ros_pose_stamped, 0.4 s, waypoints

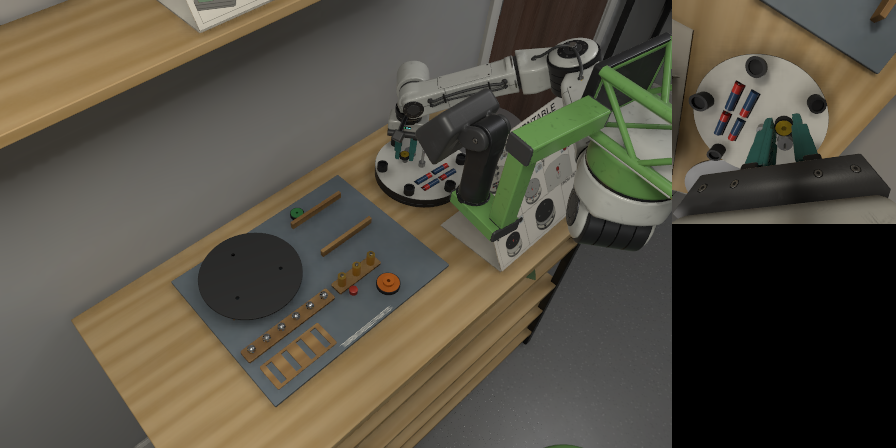R 887 -40 92, 0 0 -100, 68 73 0, 25. Base. Camera 53 664 1120, 55 -32 -77, -52 -85 -1
pose: {position: {x: 0.8868, y: -0.0403, z: 0.0920}, orientation: {x: 0.365, y: 0.931, z: 0.001, w: 0.000}}
gripper: {position: 0.0247}
base: {forward: 0.0000, left: 0.0000, turn_left: 0.000}

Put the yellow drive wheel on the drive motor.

pose: {position: {x: 0.9275, y: -0.0907, z: 0.0806}, orientation: {x: 0.366, y: 0.931, z: 0.001, w: 0.002}}
gripper: {position: 0.0000}
base: {forward: -0.0001, left: -0.0003, turn_left: 0.000}
